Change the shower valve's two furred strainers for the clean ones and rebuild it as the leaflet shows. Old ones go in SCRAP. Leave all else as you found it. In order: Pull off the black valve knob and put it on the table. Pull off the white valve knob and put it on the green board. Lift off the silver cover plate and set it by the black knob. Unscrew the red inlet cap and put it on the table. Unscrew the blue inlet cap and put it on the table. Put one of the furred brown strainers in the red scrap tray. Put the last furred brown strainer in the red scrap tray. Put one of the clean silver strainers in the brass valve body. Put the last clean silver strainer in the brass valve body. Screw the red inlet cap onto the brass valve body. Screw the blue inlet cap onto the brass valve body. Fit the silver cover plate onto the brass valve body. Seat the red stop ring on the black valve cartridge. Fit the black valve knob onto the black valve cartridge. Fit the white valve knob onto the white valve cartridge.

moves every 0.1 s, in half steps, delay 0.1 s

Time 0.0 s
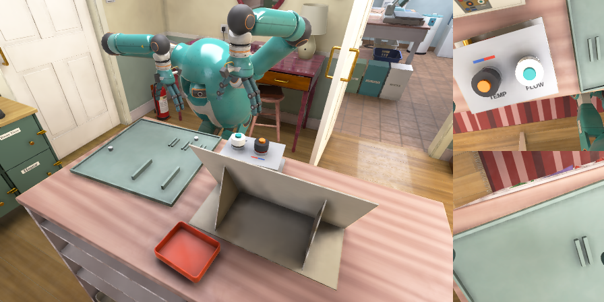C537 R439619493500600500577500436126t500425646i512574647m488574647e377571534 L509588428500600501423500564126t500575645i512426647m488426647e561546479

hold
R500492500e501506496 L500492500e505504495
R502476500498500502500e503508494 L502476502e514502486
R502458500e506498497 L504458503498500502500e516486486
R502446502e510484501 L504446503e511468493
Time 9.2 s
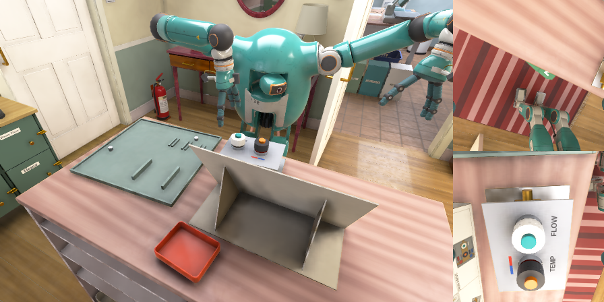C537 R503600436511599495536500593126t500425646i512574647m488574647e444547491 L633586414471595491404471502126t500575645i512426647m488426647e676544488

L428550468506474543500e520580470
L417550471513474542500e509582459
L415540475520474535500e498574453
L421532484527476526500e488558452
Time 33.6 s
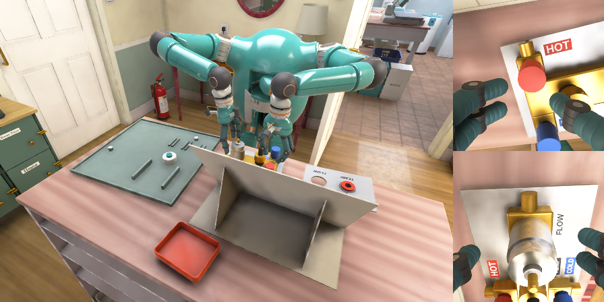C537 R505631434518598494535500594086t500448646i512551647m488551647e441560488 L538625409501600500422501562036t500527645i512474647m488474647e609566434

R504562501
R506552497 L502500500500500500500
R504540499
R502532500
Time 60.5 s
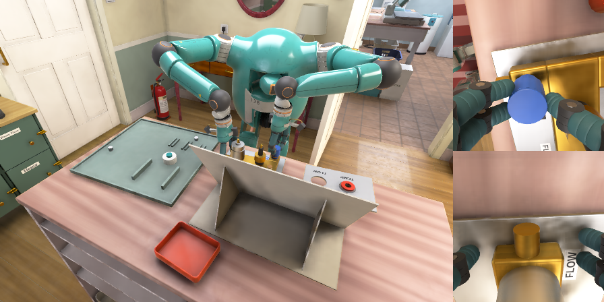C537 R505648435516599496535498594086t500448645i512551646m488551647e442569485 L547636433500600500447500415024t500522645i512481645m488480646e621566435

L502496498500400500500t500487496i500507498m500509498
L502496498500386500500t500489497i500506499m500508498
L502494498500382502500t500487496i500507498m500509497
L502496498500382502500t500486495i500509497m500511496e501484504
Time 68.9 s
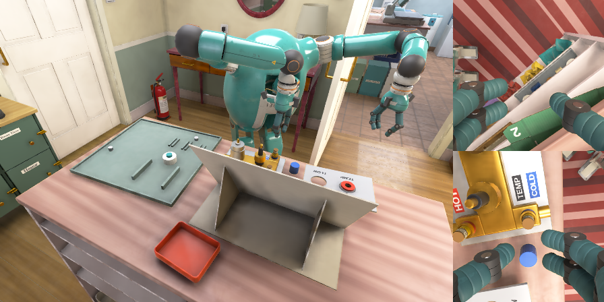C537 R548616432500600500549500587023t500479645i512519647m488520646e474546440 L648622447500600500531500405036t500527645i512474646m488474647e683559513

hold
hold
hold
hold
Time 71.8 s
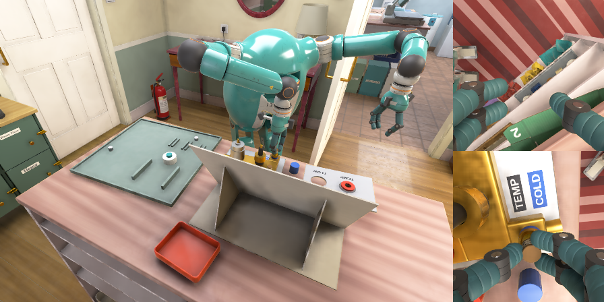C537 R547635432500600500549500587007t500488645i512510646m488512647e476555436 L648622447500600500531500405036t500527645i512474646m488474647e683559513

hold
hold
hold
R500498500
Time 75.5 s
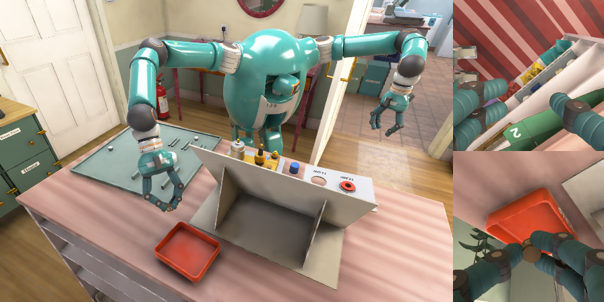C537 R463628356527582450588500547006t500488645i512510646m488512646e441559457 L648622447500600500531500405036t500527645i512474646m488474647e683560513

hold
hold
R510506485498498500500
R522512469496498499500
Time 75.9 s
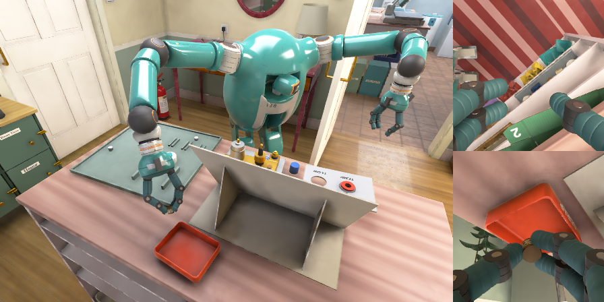C537 R463628356527582449589500546007t500488645i512510646m488512647e441559458 L648622447500600500531500405036t500527645i512474646m488474647e683560513

R535522452496496497500
R542524439495494495500
R543528437492494497500
R540530441492494497500
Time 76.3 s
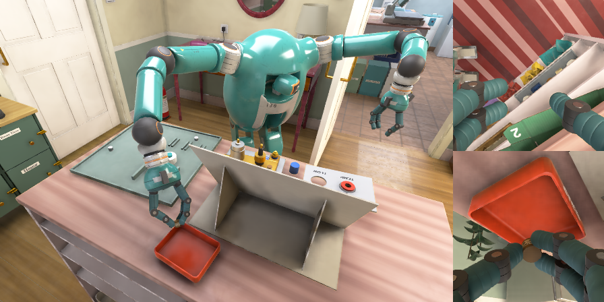C537 R470631346530580448587499549007t500488645i512510646m488512647e448565449 L648622447500600500532500405036t500527645i512474646m488474647e683560513

R532532456494496497500m500492497
R520532472
R510532483498500500500e520540487
R508536489498500500500
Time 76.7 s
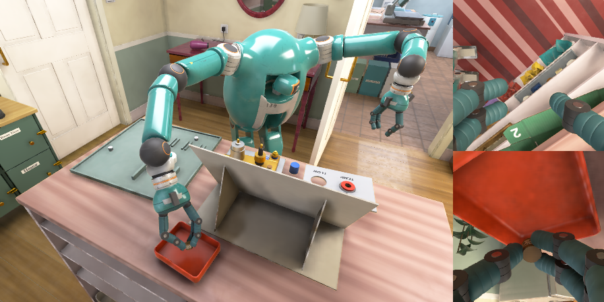C537 R477638336533577446585500552007t500488645i512510646m488512647e458575441 L648622447500600500531500405036t500527645i512474646m488474647e683560513

R503536492
R503530494t500505498i500496499m500494498
R500518498t500502499i500499499m500498499
Rt500499500i500501500m500501500
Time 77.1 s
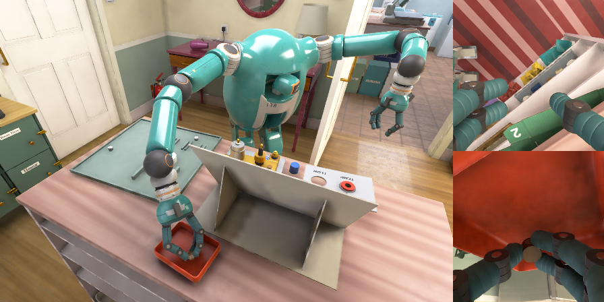C537 R478646334533577445585500552007t500488645i512510646m488512647e461582439 L648623447500600500532500405036t500527645i512474646m488474647e683559513

Rt500498500i500502500m500502500
Rt500497500i500504500m500503500
Rt500496500i500505500m500504500
Rt500494500i500508500m500506500
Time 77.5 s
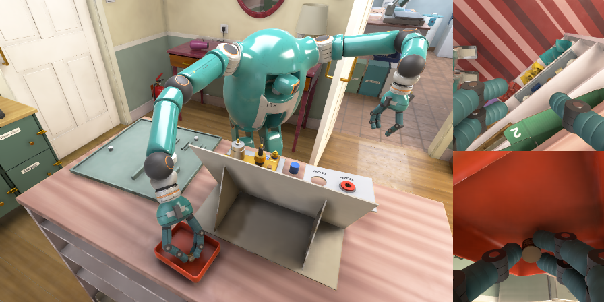C537 R478646334533577445585500552012t500485645i512513646m488515647e461583439 L648622447500600500531500405036t500527645i512474646m488474647e683559513

Rt500496500i500506500m500504500
Rt500497500
hold
hold
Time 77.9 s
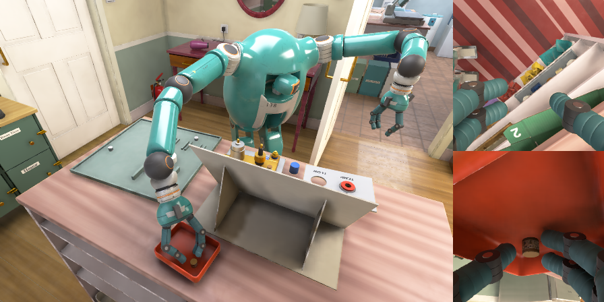C537 R478646334533577445585500552023t500480645i512520646m488519647e461583439 L648622447500600500531500405036t500527645i512474646m488474647e683559513

hold
R497482504
R495462509
R490450517
R484450526
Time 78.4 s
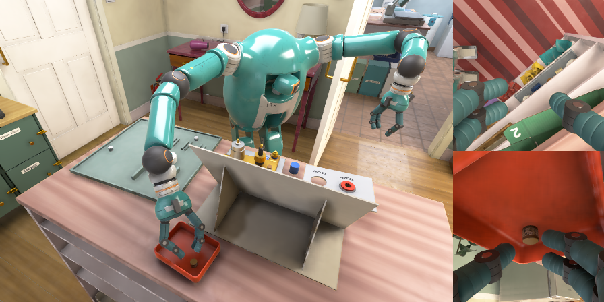C537 R477641336533577445585500552023t500480645i512520646m488520647e459580440 L648622447500600500531500405036t500527645i512474646m488474647e683559513

R468454546
R455458565
R447462584502498500500
R445466598
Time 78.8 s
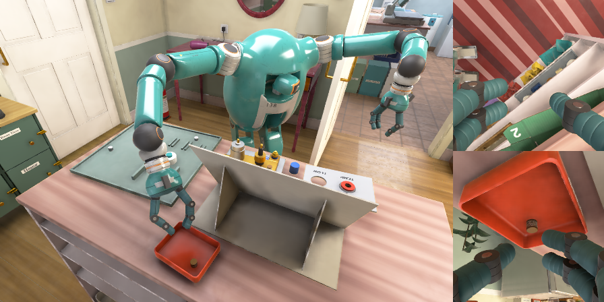C537 R469631347533577445586501552023t500480645i512520646m488520647e446570450 L648622447500600500531500405036t500527645i512474646m488474647e683559513

R452470607506498503500
R465474612508498503500
R483476613511498506500
R499478611513498508500
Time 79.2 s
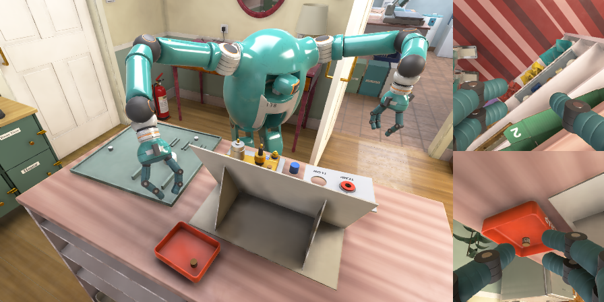C537 R460625371531579448585501552023t500480645i512520646m488520647e432559470 L648622447500600500531500405036t500527645i512474646m488474647e683559513

R524482606515498508500
R545486603519498511500e485486554
R564488599522496513500
R572488594522496513500
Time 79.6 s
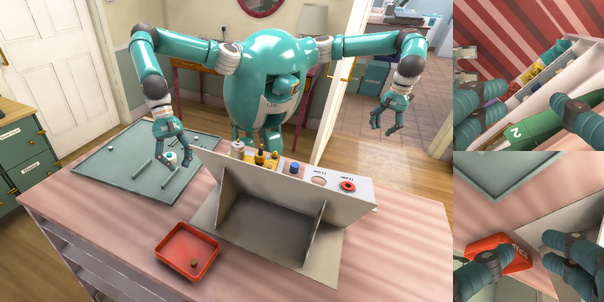C537 R466621395526587458585501553023t500480645i512520646m488520647e427553486 L648623447500600500531500405036t500527645i512474646m488474647e683559513

R580490583522498513500
R586494570520498513500
R590496552520496513500
R592498534519496513500
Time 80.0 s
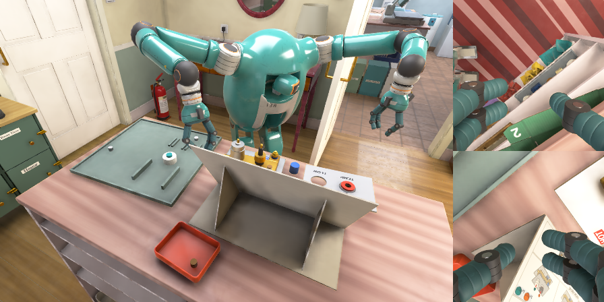C537 R484620412517595473583501555023t500480645i512520646m488520647e427553487 L648622447500600500531500405036t500527645i512474646m488474647e683560513

R599500517517498510500
R603502501517498510500
R608502488517498510500e576518383
R612504478515498508500
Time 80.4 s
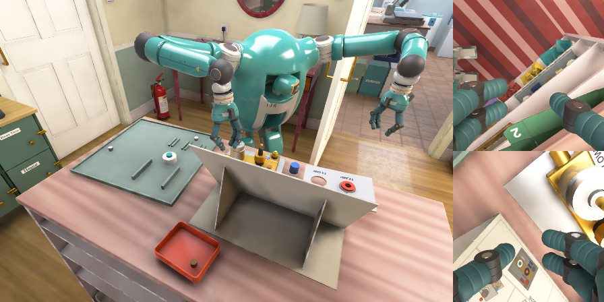C537 R505620415509599486582501557023t500480645i512520646m488520647e435557467 L648622447500600500532500405036t500527645i512474646m488474647e683560513

R613504473513498508500
R610508474513498510500
R596508478511498508500
R575510482509498505500
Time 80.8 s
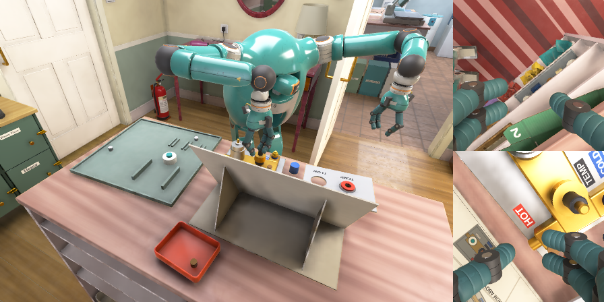C537 R531621409502600497581500558023t500480645i512520646m488520647e462562440 L648622447500600500531500405036t500527645i512474646m488474647e683560513

R546518490506500503500
R521524497
R504516499500500500500
hold
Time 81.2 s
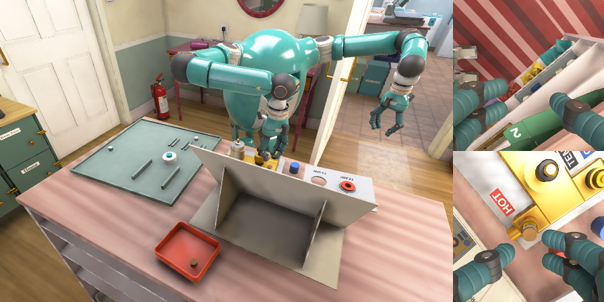C537 R538625408500600500581500558023t500480645i512520646m488520647e469564436 L648622447500600500531500405036t500527645i512474646m488474647e683560513

hold
hold
R500516500
R498532500e498506500
R500540500
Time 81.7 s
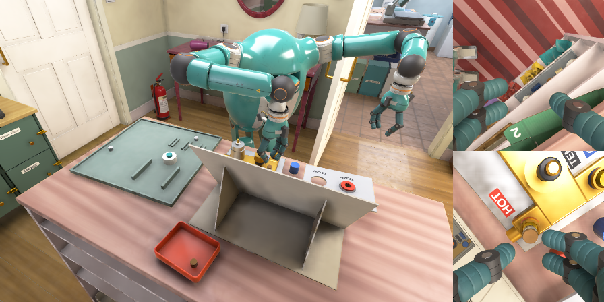C537 R538627408500600500581500558023t500480645i512520646m488520647e469565436 L648622447500600500531500405036t500527645i512474646m488474647e683560513

R500536498
R500532500
R498522500
R500512500
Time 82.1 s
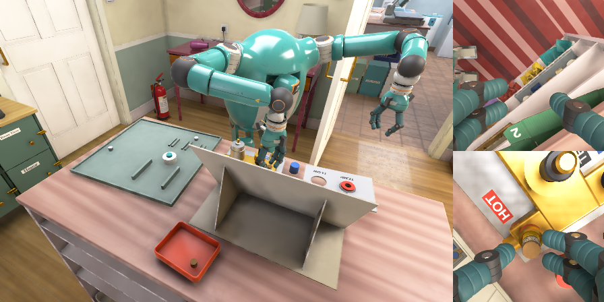C537 R538635408500600500581500558023t500480645i512520646m488520647e469567436 L648622447500600500532500405036t500527645i512474646m488474647e683560513

hold
hold
Rt500504500i500496500m500495499
Ri500495500m500494499
Rt500504500
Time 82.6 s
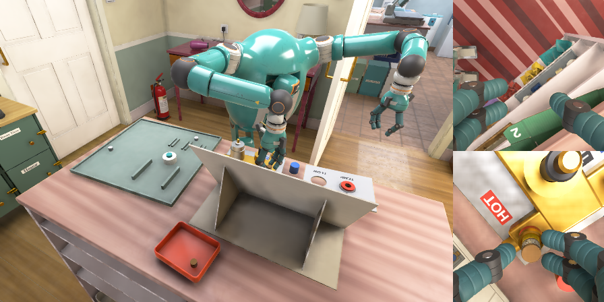C537 R538636408500600500581500558020t500481645i512518647m488518647e469568436 L648622447500600500531500405036t500527645i512474646m488474647e683560513

Rt500504500i500495500m500495500
Rt500504500i500495500m500496500
Rt500504500i500495500m500496500
Rt500502500i500495500m500501500
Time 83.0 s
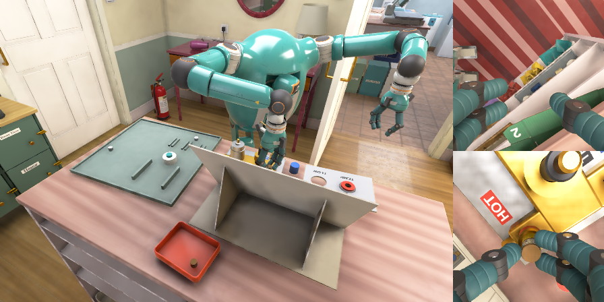C537 R538635408500600500581500558010t500486645i512513647m488513647e469568436 L648622447500600500531500405036t500527645i512474646m488474647e683560513

Ri500499499m500498499
Rt500506498i500496498m500495498
Rt500508496i500495497m500492497
Rm500493498
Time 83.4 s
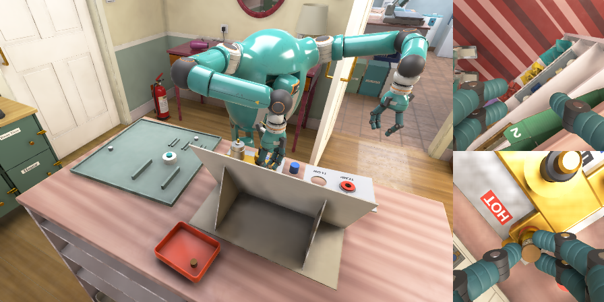C537 R538635408500600500581500558008t500486645i512511646m488512646e469568436 L648622447500600500531500405036t500527645i512474646m488474647e683560513

Rt500508497i500494498m500493498
hold
hold
R500484500
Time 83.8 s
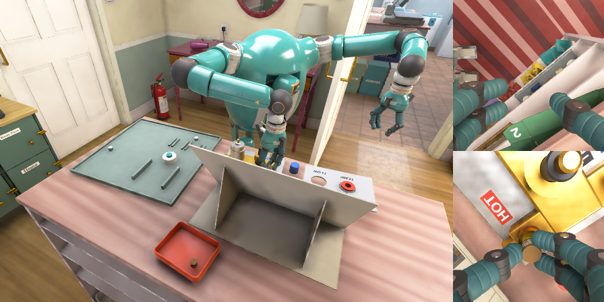C537 R538635408500600500581500558007t500487645i512511646m488512647e469568436 L648622447500600500531500405036t500527645i512474646m488474647e683560513

R500466500
R500448500
R498440502
R486440502498500498500
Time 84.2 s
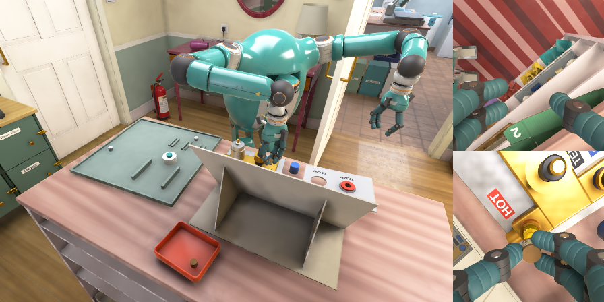C537 R537627408500600500581500558007t500487645i512511646m488512647e469565436 L648622447500600500531500405036t500527645i512474646m488474647e683560513

R465448505496502497500
R427466515491502495500e425474547
R394486520487502492500e389480574
R376498524485504490500e382484595
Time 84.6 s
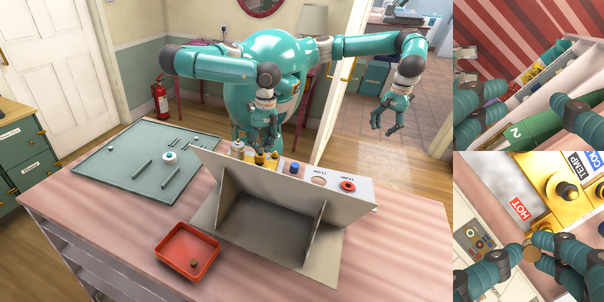C537 R526618410503600494582500557007t500487645i512511646m488512647e459560442 L648622447500600500532500405036t500527645i512474646m488474647e683559513

R376502524485504490500
R379498514485504490500
R382504505485504492500
R388504489485504490500
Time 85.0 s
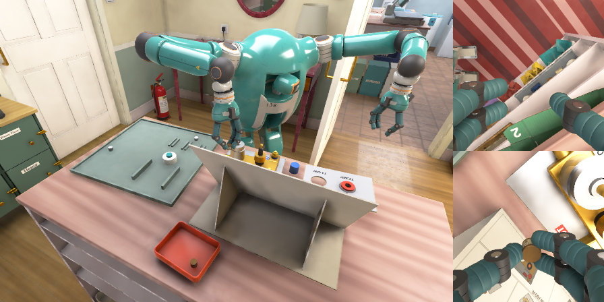C537 R499618414511598483584501555007t500487645i512511646m488512647e436556466 L648623447500600500532500405036t500527645i512474646m488474647e683559513

R395506472485506490500
R403508453483506490500
R410510436483504490500
R418512421483504490500
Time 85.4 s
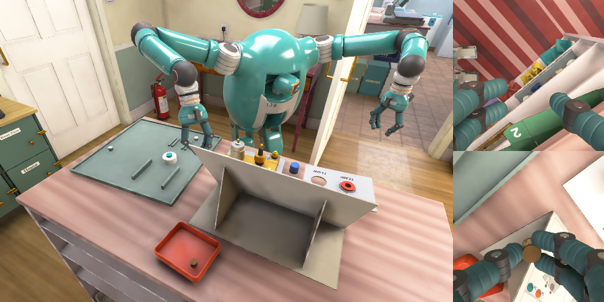C537 R475619404518593469586500551007t500487645i512511646m488512647e427552486 L648622447500600500532500405036t500527645i512474646m488474647e683559513

R424514407481504489500m500492497
R440518401483504492500t500509496i500494498m500491496
R459520400485504494500t500510496i500493498m500490496
R479522402489504494500t500511495i500493497
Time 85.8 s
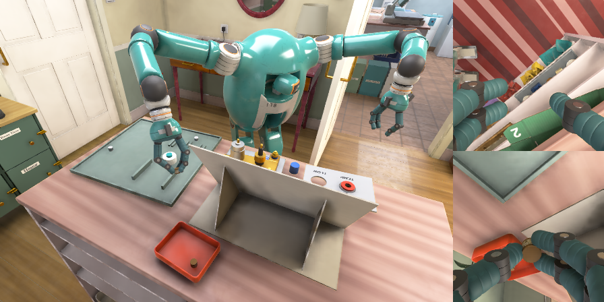C537 R462622385523588458587500549007t500487645i512511646m488512646e428554481 L648622447500600500531500405036t500527645i512474646m488474647e683559513

R496524405491504495500
R515526405492502497500i500493497e539532422
R527528403494500497500e549532418
R537526402494500497500
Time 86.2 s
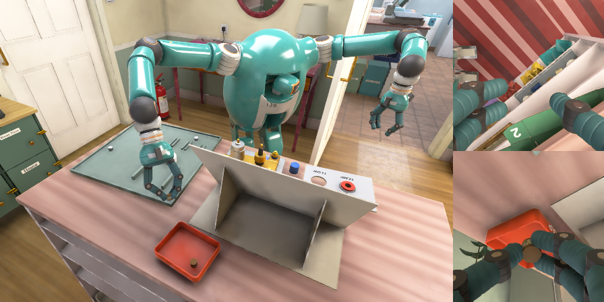C537 R462628364525584452588500547006t500488645i512510646m488512646e434561466 L647623447500600500531500405036t500527645i512474646m488474647e683559513

R537528404496502497500
R533530418496502499500
R529532433496502499500
R520532456
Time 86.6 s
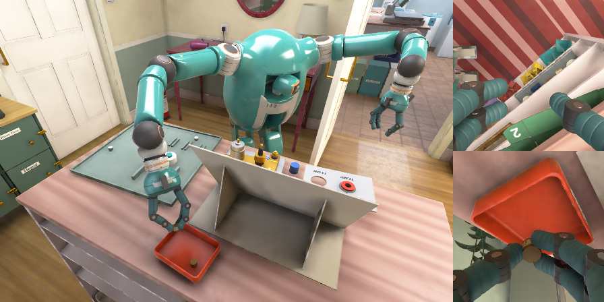C537 R469634344526582450588500547006t500488645i512510646m488512646e447570449 L648622447500600500531500405036t500527645i512474646m488474647e683560513

R511532475
R506534487t500508497i500494498m500491497
R503540492t500507497i500496498m500493497
R503538492
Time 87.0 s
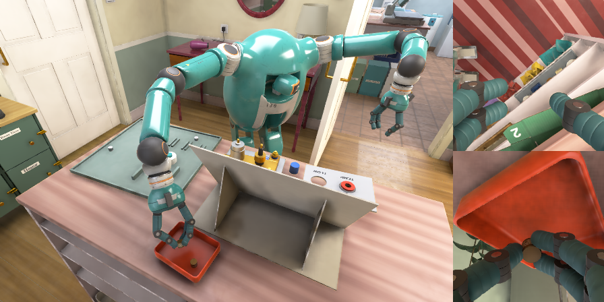C537 R471641339526582450589500547006t500488645i512510646m488512647e455578442 L648622447500600500531500405036t500527645i512474646m488474647e683559513

R503532494t500505498i500497499m500494498
R502518498t500502500i500499500m500498500
Rt500499500i500501500m500501500
Rt500498500i500502500m500502500
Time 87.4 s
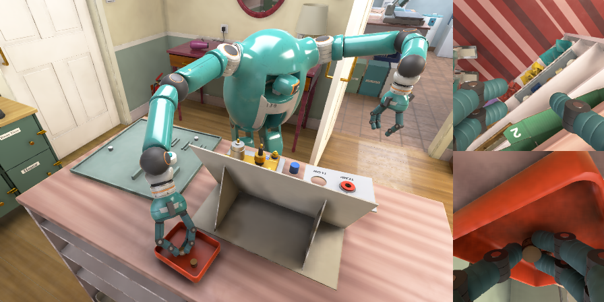C537 R471647338526582449589500546009t500486646i512511646m488512647e457582441 L648622447500600500531500405036t500527645i512474646m488474647e683560513

Rt500497500i500503500m500503500
Rt500496500i500504500m500504500
Rt500494500i500508500m500506500
R500500500t500496500i500508501
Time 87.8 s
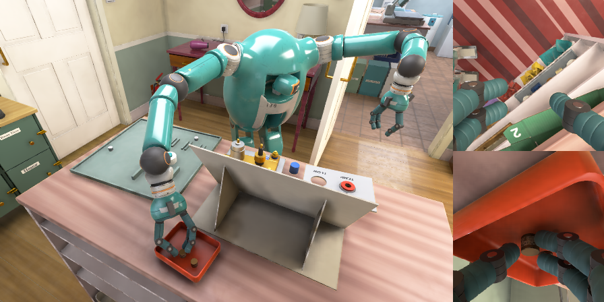C537 R471647338526582449589500546015t500483645i512514646m488516647e457582441 L648622447500600500531500405036t500527645i512474646m488474647e683560513

hold
Ri500503500m500501500
hold
Ri500501500
hold
Ri500500501
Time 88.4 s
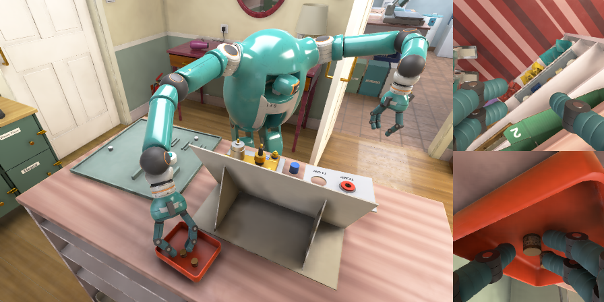C537 R471647338526582449589500546023t500480645i512520646m488519647e457582441 L648622447500600500531500405036t500527645i512474646m488474647e683560513

hold
R500498500
R497486504i500499500
R495470507e487472508
R492456513e480462513
R489452521502500500500
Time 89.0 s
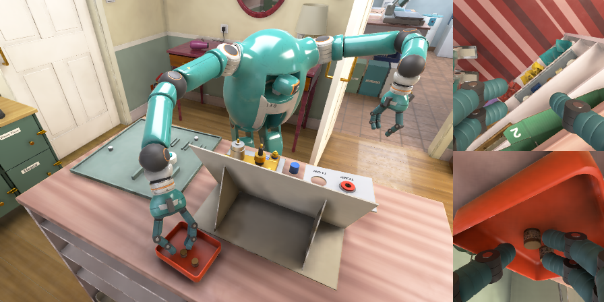C537 R471643339526582449589500546023t500480645i512520647m488519647e456579442 L648622447500600500531500405036t500527645i512474646m488474647e683559513

R483460536508500503500
R475468551513500506500
R467474566517500508500
R464478576519500511500
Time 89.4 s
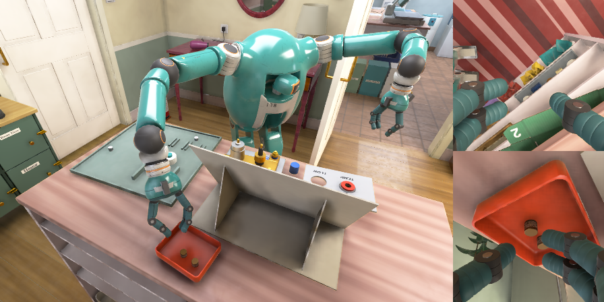C537 R467635347524585453589500546023t500480645i512520647m488519647e449571447 L648623447500600500532500405036t500527645i512474646m488474647e683559513

R464482576519500511500
R469486567519500509500
R478490547515500506500
R486494530510500503500
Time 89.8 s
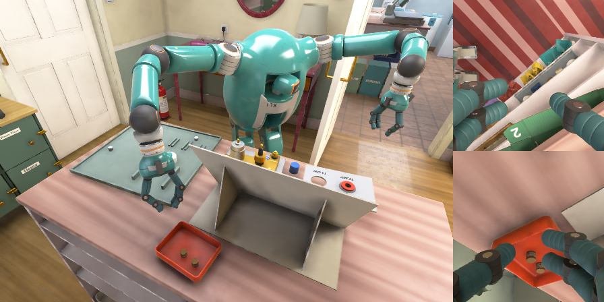C537 R460631363518592466589500546023t500480645i512520647m488519647e441564456 L648622447500600500531500405036t500527645i512474646m488474647e683559513

R492498515
hold
hold
hold
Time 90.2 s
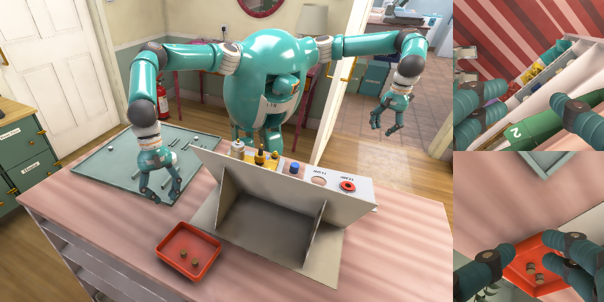C537 R458630367516594469589500546023t500480645i512520647m488519647e439563459 L648622447500600500531500405036t500527645i512474646m488474647e683559513

B500500497
B500501488
B500502474
B500502461
B499502450
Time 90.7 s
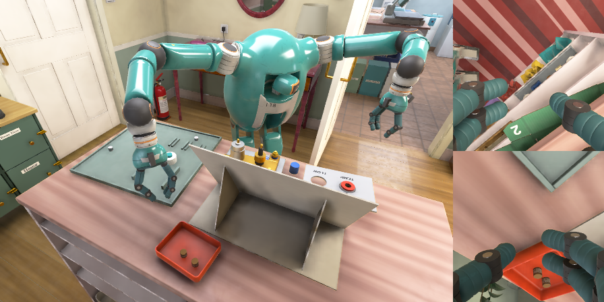C537 R452630371515594469590500543023t500480645i512520647m488519647e437563463 L644622443500600500528500404036t500527645i512474646m488474647e682559508

B499503441
B500504434
B500504428
B500504426
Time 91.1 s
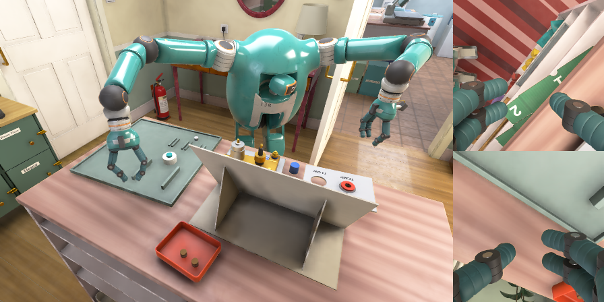C537 R424630392509594467597500526023t500480645i512520647m488519647e426563485 L627622429500600500511500401036t500527645i512474646m488474647e675559486

B499504427
B499504429
B500504434
B500503443
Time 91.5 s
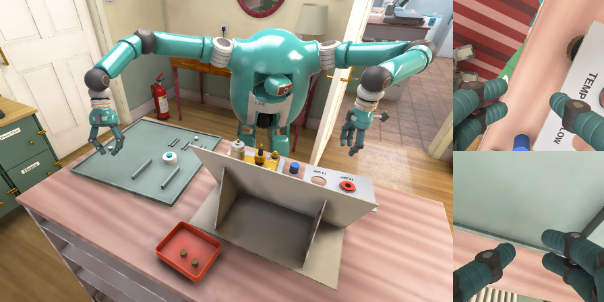C537 R395630425502594465600499504023t500480645i512520647m488519647e417563515 L601622416500600500488500401036t500527645i512474646m488474647e661559461

B500503453
B500502463
B500501475
B499500489
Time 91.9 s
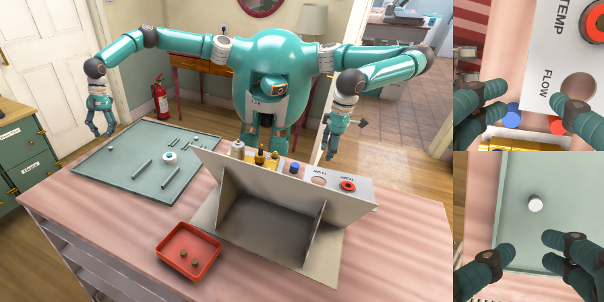C537 R381630450497594465599499489023t500480645i512520647m488519647e416563536 L583622410501600500473500404036t500527645i512474646m488474647e648559445

hold
hold
hold
hold
